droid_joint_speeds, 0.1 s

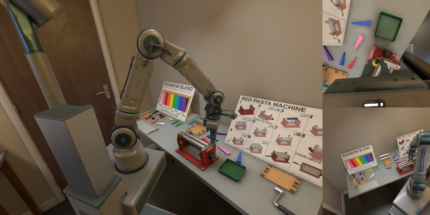R joints 59 21 2 121 -1 39 -143, 286 -351 911, 0 0 -100, -100 6 0, 22. Torso joints 491. Base. Camera -367 -414 1371, 82 42 -38, 40 -91 -13

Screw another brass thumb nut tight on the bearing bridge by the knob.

[0.00, 0.04, 0.00, 0.01, 0.00, -0.04, 0.00, 1.00, 0.000, 0.000, 0.000, 0.00]
